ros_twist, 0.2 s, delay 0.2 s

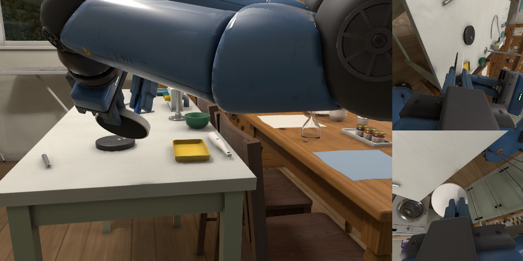R 632 -108 151, -5 46 -89, -100 -5 3, 11. L 650 -50 144, 33 -69 -65, 6 -67 74, 15. Camera 287 417 266, 39 -88 -26, -91 -41 0

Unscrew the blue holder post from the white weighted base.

right_twist: {linear: {x: 0.006, y: 0.002, z: 0.002}, angular: {x: 0.12, y: -1.44, z: 1.58}}
right_gripper: {position: 0.000}
left_twist: {linear: {x: 0.000, y: 0.000, z: 0.000}, angular: {x: 0.00, y: 0.00, z: 0.00}}
left_gripper: {position: 0.000}
